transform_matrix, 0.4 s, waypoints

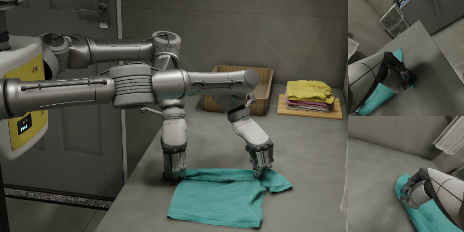R 759 104 26, 4 5 -100, 75 -66 0, 7, tips 17 40 133, 25 63 135, 6 65 135, -12 68 133. L 524 35 21, 6 2 -100, -27 96 0, 8, tips 17 -39 134, 25 -61 136, 7 -64 135, -11 -67 132. Base. Camera 810 -1219 726, -20 90 -38, 98 22 0
right matrix: 0.662 0.749 0.037 0.759 0.747 -0.663 0.047 0.104 0.060 -0.003 -0.998 0.026; gripper: 0.007; thumb: 0.017 0.040 0.133; index: 0.025 0.063 0.135; middle: 0.006 0.065 0.135; ring: -0.012 0.068 0.133
left matrix: -0.962 -0.267 0.059 0.524 -0.266 0.964 0.016 0.035 -0.061 0.000 -0.998 0.021; gripper: 0.008; thumb: 0.017 -0.039 0.134; index: 0.025 -0.061 0.136; middle: 0.007 -0.064 0.135; ring: -0.011 -0.067 0.132
base: 0.000 0.000 0.000

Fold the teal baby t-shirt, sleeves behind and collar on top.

right matrix: 0.662 0.749 0.038 0.758 0.748 -0.663 0.038 0.108 0.053 0.004 -0.999 0.026; gripper: 0.032; thumb: 0.014 0.026 0.134; index: 0.025 0.075 0.136; middle: 0.007 0.076 0.135; ring: -0.012 0.075 0.132
left matrix: -0.963 -0.267 0.047 0.523 -0.266 0.964 0.012 0.042 -0.049 -0.001 -0.999 0.021; gripper: 0.033; thumb: 0.014 -0.026 0.134; index: 0.025 -0.075 0.136; middle: 0.006 -0.075 0.136; ring: -0.011 -0.075 0.131
